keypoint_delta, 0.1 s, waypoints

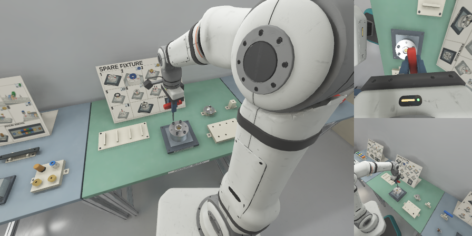R -19 449 443, 0 100 -1, -46 1 89, 17. Camera 1489, 0 76 65, 100 0 0

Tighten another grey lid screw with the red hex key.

R502500499502499528496499472
